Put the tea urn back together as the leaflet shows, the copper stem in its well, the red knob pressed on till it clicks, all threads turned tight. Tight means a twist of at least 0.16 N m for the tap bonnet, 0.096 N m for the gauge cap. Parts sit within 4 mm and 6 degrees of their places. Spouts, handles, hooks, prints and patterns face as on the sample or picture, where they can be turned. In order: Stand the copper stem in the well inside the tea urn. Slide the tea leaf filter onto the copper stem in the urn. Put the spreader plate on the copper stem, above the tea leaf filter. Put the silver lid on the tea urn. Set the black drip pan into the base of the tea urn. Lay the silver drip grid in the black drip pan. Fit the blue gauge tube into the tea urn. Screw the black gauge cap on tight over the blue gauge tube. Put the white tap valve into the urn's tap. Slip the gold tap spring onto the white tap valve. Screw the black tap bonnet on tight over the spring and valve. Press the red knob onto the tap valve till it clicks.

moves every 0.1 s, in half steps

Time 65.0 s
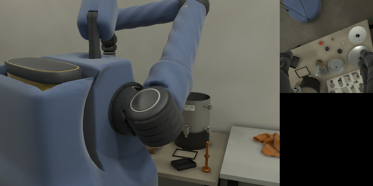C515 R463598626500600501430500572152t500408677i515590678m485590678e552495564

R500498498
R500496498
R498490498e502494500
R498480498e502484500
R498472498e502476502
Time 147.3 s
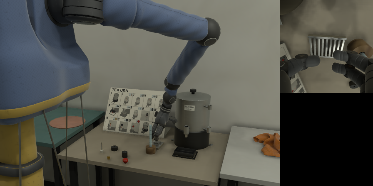C515 R523679679473596512460500409025t500476658i515523660m485523660e569521591

hold
R497522500t500504500i500496500m500495499
R496542501t500505500
R496542501i500495500m500495499
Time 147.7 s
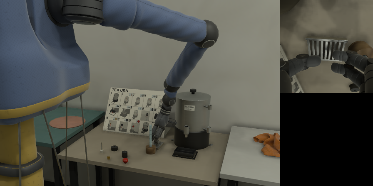C515 R522684679473596512460500408019t500478658i515520660m485520660e567524593

R499526501t500503500i500495500m500495500
R499512499t500503500i500495500m500495500
Ri500495500
Rt500503500i500496500m500495500
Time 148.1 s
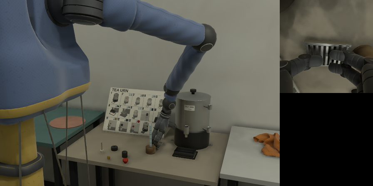C515 R522688679473596512460500409010t500482658i515515660m485515660e566527593

Rt500504500i500495500m500495500
Ri500495500m500495500
Rt500504500i500495500m500495500
Rt500504500i500496500m500496500
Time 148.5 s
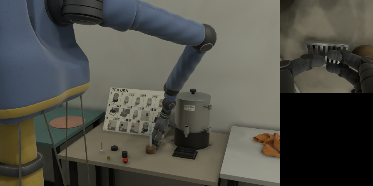C515 R522688679473596512460500409001t500486659i515510660m485510660e566527593

Rt500499500i500500501m500501500
Rt500501499i500499499m500499499
Rt500504496i500496497m500497497
Rt500505497
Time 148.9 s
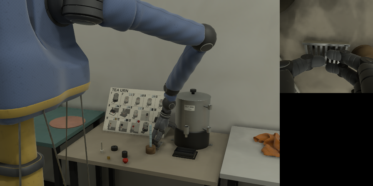C515 R522688679473596512460500409000t500486658i515509660m485509660e566527593

Rt500503498i500498498
Rt500503499i500497499
Ri500497498
Rt500504498i500496498m500496498
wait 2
R499484499i500495498
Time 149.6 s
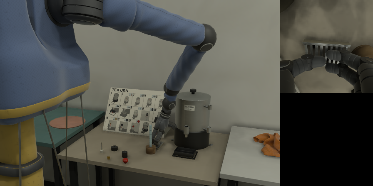C515 R522688679473596512460500409000t500487658i515509660m485509659e566527593

R500470497500502500500t500505498m500495498
R510460490500510500500
R523456481500520500500i500495497
R533452471500528500500t500506497i500494497m500494497
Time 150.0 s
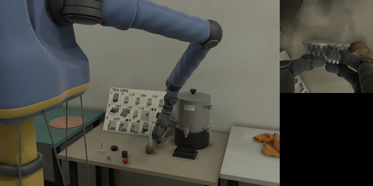C515 R526679677475596515450500413000t500487658i515509660m485508660e571523588

R538448464500532500500e542474436
R535448459500532500500e540472435
R530454450500532500500t500507497
R519468438499534501500
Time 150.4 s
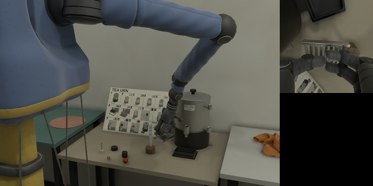C515 R534670667480596521430501428000t500487658i515508660m485508660e580517573

R511476430499536501500
R501486425500534500500
R497494423500534500500e524504426
R491498423500534500500e519506430
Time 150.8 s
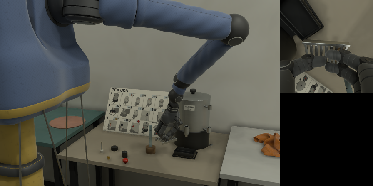C515 R535668651485596526414501449000t500487659i515509661m485508660e587516555

R488500426500534500500e515510434
R487506425500534500500e512516434
R488508423499534501500e511516435
R498510425500534500500i500493496m500493496e509512437
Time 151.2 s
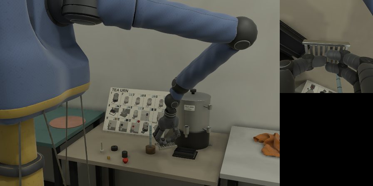C515 R533669635492596529404500473000t500487659i515509661m485508660e590519541

R509512434500532500500
R531514466500532500500
R552516500500534500500
R558512530500534500500
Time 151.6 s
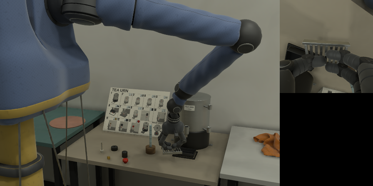C515 R542673630500595530400500498000t500487659i515509661m485508660e590521532

R554508546500534500500e495508524
R549506550500534500500e493508534
R549506552500534500500e492512538
R551508551499534499500
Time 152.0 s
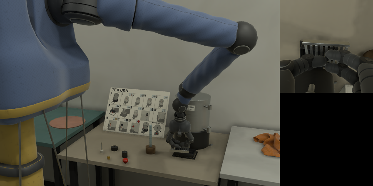C515 R554675641506596529403499523000t500487659i515509661m485508660e589523539

R548510551500530497500
R537514548500520497500
R523518539
R509508524
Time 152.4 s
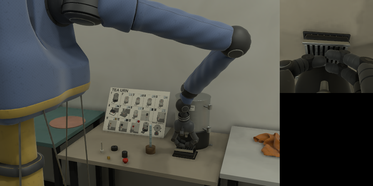C515 R562679650510596527406500535000t500487659i515509661m485508660e587527547

hold
hold
R497496497
R499498499501500499500
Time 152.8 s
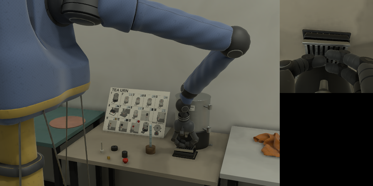C515 R561679651511595528406501534000t500487659i515509661m485508660e586527547

R499500499506500492500
R499502499510500485500e499506496
R497504497507500487500
R499506499
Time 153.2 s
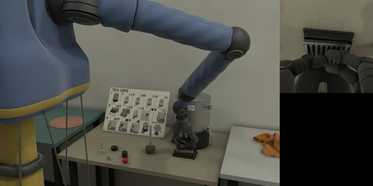C515 R562680651518593532406506535000t500487659i515509661m485508660e586528547

R494508497
R493504496499500501500
R499496499500500500500
hold
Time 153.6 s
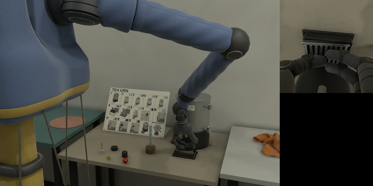C515 R562681651518593532406506535000t500487659i515509661m485508660e586529547

hold
hold
Rt500506497i500493495m500493495
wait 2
R496496498499500501500
R493494498496500504500
R493494498497500506500
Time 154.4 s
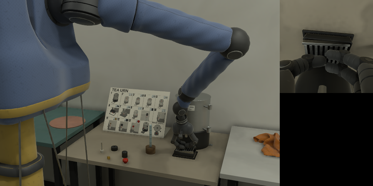C515 R561681650516594531406505534000t500487659i515508660m485508660e586529548

R496498498500500508500
R499504499500500508500
R500506500498498510500
R500506500498498510500
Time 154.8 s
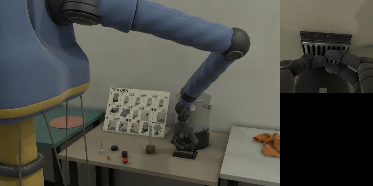C515 R561682650510595530406499534000t500487659i515508660m485508660e586529547

R501504501498500507500
R501504504
R501502507
R500504503
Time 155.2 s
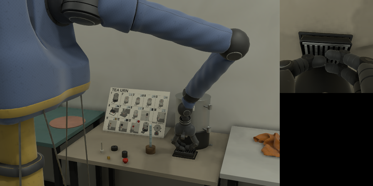C515 R562684651507595529406496534000t500487659i515508660m485508660e586530547

R499504499
R497506497
R497508497
R497508497
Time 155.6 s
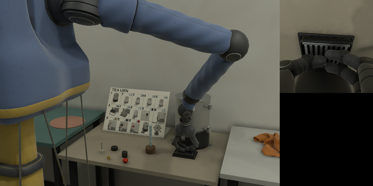C515 R562686651507595529406496534000t500487659i515508660m485508660e585531548

hold
R497496500
R497496500
hold
hold
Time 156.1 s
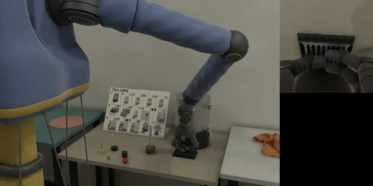C515 R562686651507595529406496534000t500487659i515508660m485508660e585531548

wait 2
Rt500504498i500494496m500494496
Rt500502500i500498499m500498499
Rt500499500i500501500m500501500
Rt500498500i500502500m500502500
Rt500496500i500504500m500504500
R499496499t500495500i500505500m500505500
R497484497t500493500i500509500m500510500
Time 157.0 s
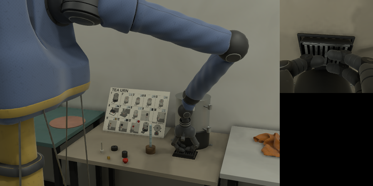C515 R562686651507595529406496534005t500484659i515512660m485512660e585531548

R495470494t500495500i500508500m500508500
R492458483
R487454468
R483458458
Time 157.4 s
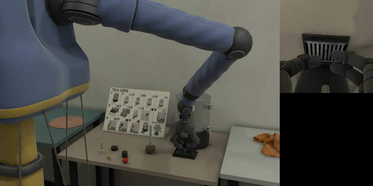C515 R561680648507595530406497534017t500479659i515519660m485519660e587527542

R483468458
R488482473
hold
hold
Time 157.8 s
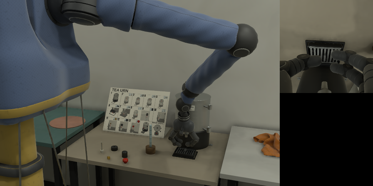C515 R558675641507595530406497534018t500479659i515520660m485519660e589525537

hold
hold
R496496498t500492507i500508507m500508507
Rt500471519i500530518m500530518
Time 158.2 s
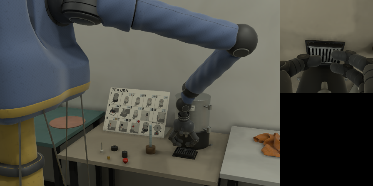C515 R558675642507595529406496534020t500478660i515521662m485520661e589525537

Rt500448520i500549519m500549519
Rt500444511i500556511m500557511
Rt500460501i500540502
Rt500476497
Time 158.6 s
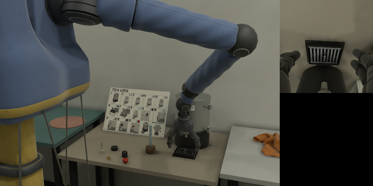C515 R558675642507595529406496534136t500420679i515578680m485579680e589525537

Rt500488498i500512498m500512498
hold
R497496497t500503499i500498499m500498499
R492490486t500512500i500489500m500489500e503492494
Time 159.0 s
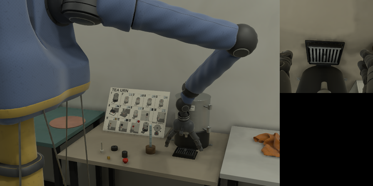C515 R558675641507595529406496534152t500409677i515589679m485589679e589525537

R485484473t500511499
R481476468497496500500t500511499i500490499m500490499
R477468472496494501500t500508499i500490499m500490499
R471458481493490501500t500507500i500490500m500489500
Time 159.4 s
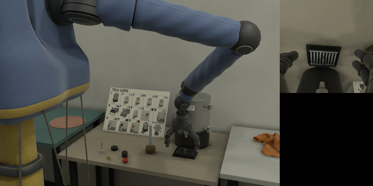C515 R555671635506596528405497532128t500423677i515574678m485574678e590522533

R467454485492488500500t500506500i500489500m500488500
R456454497492488500500t500506500i500488500m500488500
R449456510490486501500t500507500i500489500m500488500e499480537
R444458517490486501500t500508500i500489500m500488500e496480551
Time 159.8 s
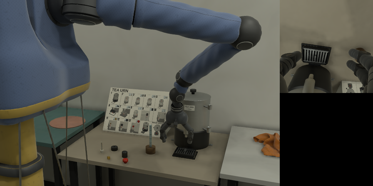C515 R547662634504597524403498524109t500430677i515562678m485562678e591517536

R444458519490486501500t500508500i500488500m500488500e494480555
R446460521490486501500t500509500i500488500m500488500
R445458524490486501500t500509500i500488500m500488500
R447460525490488501500t500510500i500488500m500488500
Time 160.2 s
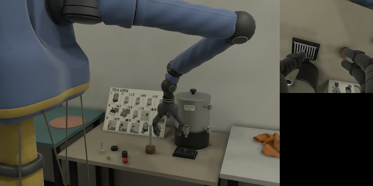C515 R535653639501599517401499512083t500441677i515547678m485546678e589514547

R447460528490488501500t500509500i500488500m500488500
R448460530489486500500t500509500i500488500m500488500
R451460532489486500500t500512500i500488500m500488500e482478569
R451460535490486501500t500512500i500489500m500494500e479478569
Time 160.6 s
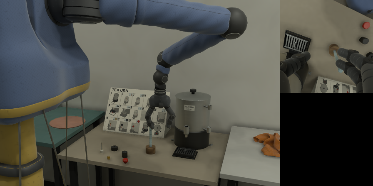C515 R524645645499599510400499503058t500452677i515533678m485532678e586510562

R451462535490486501500t500512500i500495500m500495500e477480569
R456468538490488501500t500512500i500496500m500496500
R462476541492488500500t500512500
R472490540493488501500t500502499i500496499
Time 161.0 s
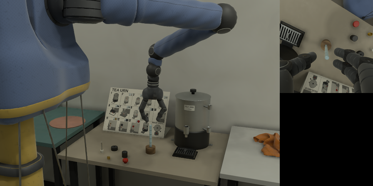C515 R515639653498600503400498493037t500467677i515527678m485527678e580506576

R482500533493490501500t500504499i500494499m500494499
R495512527494492500500i500499500m500499500
R502520523496492498500t500507499i500497499m500496499
R502514511497496500500t500502500i500503500m500502500
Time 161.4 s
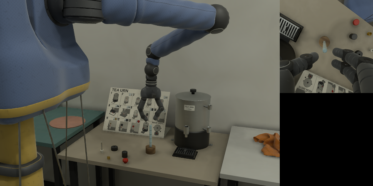C515 R513641660497600498401497486030t500471676i515523678m485523678e575508585

R500502503t500501500i500500499m500500499
Rt500500501i500503501m500503501
hold
R499500499t500502501i500498501m500497501
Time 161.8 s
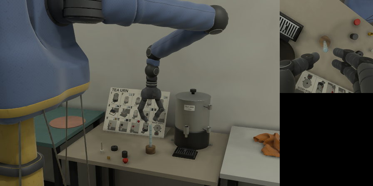C515 R514642660497600498401497486030t500473676i515525678m485525678e575508585

R499520499t500504500i500496500m500495500
R499540499t500505500i500495500m500494500e493522507
R499540499t500505500i500495500m500494500
R497528500t500505500i500495500m500495500
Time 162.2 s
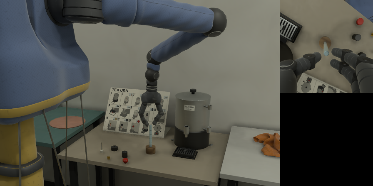C515 R514649660497600498401497486020t500477677i515521678m485520678e574511586

R497514497t500505500i500495500m500494500
Rt500505500i500495500m500494500
Rt500505500i500495500m500494500
Rt500505500i500495500m500494500
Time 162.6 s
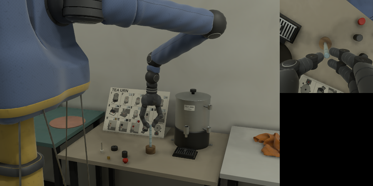C515 R514651660497600498401497486008t500483677i515515678m485513678e574513586

Rt500505500i500495500m500494500
Rt500502499i500498499m500498499
Rt500505498i500495498m500497498
Rt500508496i500492496m500496497
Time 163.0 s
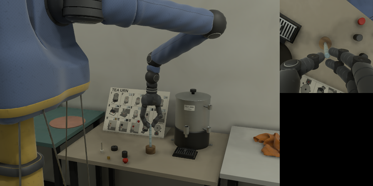C515 R514651660497600498401497486003t500485677i515514679m485508678e574513586

hold
Rt500509496i500491496m500495498
hold
Rt500508497
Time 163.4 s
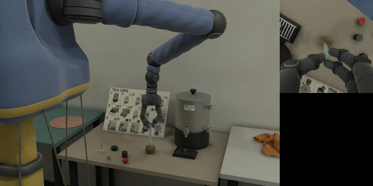C515 R514651660497600498401497486000t500487676i515514678m485503675e574513586

R497494500i500490497m500499500
R497474500
R497452497
R499430487
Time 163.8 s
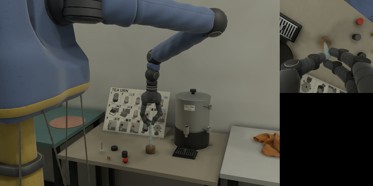C515 R514646660497600498401497486000t500487676i515514678m485503675e575510585

R502420476
R522416471e525446463
R545420472
R564422478
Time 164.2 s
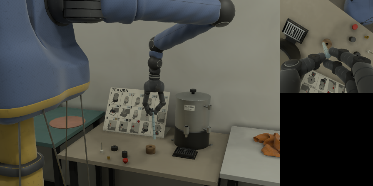C515 R519629655497600499401497486000t500487676i515514679m485503675e581499577

R574428485
R577430491
R577430494
R577430497e516458455
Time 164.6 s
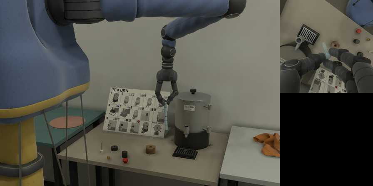C515 R536614652497600499401496486000t500487676i515514679m485503675e586490564

R577432497e511460462
R578432498e510464464
R578430501
R579432502
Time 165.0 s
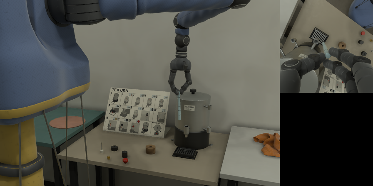C515 R554600652497600498401496486000t500487676i515514679m485503675e588481555

R578430504e502466482
R573434505497500500500e495438494
R573434508e487418504
R575432512e489436502
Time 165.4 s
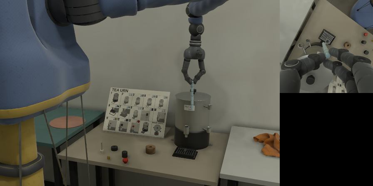C515 R569588653496600497401495486000t500487676i515514679m485503675e588469552

R579432514t500506498i500489496e491458503
R576446519e487464521
R571460526e481460535
R543492531e483482541
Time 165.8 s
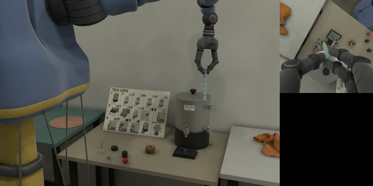C515 R588575657496600497401495486000t500487676i515514679m485503675e585459555

R512522530
R497526517
hold
R494496497
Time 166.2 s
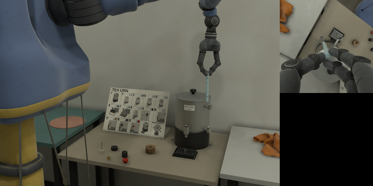C515 R590579662496600496401496486000t500487676i515514679m485503675e584460560

hold
hold
hold
R497498503
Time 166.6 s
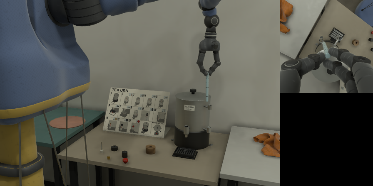C515 R590578661496600497401496486000t500487676i515514679m485503675e584460560

R497498503
hold
hold
hold
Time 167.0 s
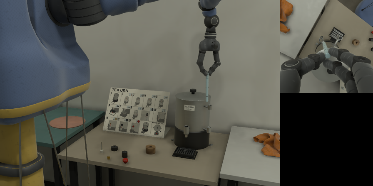C515 R590579662496600497401496486000t500487676i515514679m485503675e584460560

R499498499
R504500499
R507500499499500501500
R507500496497500503500
